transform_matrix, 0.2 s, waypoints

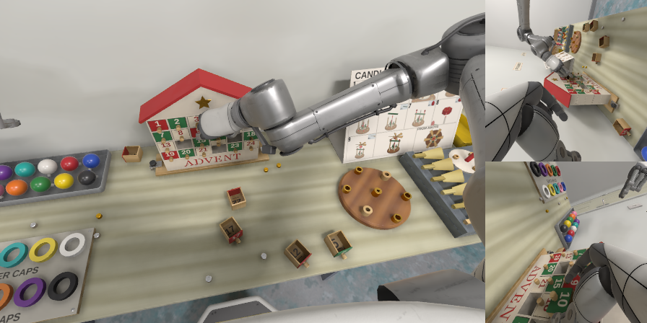R 575 -25 188, 56 -2 -83, 3 100 0, 34, tips 13 16 134, 16 85 135, 7 46 79, -11 43 69. L 537 398 340, 68 -10 -72, 12 99 -3, 34, tips 13 -16 134, 16 -85 136, 7 -47 80, -11 -43 71. Base. Camera 128 -11 658, 59 -11 -80, -18 -98 0
right matrix: -0.828 0.032 0.560 0.575 0.026 0.999 -0.018 -0.025 -0.560 -0.001 -0.828 0.188; gripper: 0.034; thumb: 0.013 0.016 0.134; index: 0.016 0.085 0.135; middle: 0.007 0.046 0.079; ring: -0.011 0.043 0.069
left matrix: -0.721 0.121 0.683 0.537 0.069 0.992 -0.103 0.398 -0.690 -0.028 -0.724 0.340; gripper: 0.034; thumb: 0.013 -0.016 0.134; index: 0.016 -0.085 0.136; middle: 0.007 -0.047 0.080; ring: -0.011 -0.043 0.071
base: 0.000 0.000 0.000

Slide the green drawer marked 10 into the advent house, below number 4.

right matrix: -0.828 0.031 0.560 0.555 0.025 1.000 -0.019 -0.020 -0.560 -0.001 -0.828 0.181; gripper: 0.035; index: 0.016 0.086 0.135; middle: 0.007 0.047 0.080; ring: -0.011 0.043 0.071
left matrix: -0.721 0.121 0.683 0.537 0.069 0.992 -0.103 0.398 -0.690 -0.027 -0.724 0.340; gripper: 0.035; thumb: 0.013 -0.015 0.134; ring: -0.010 -0.044 0.071
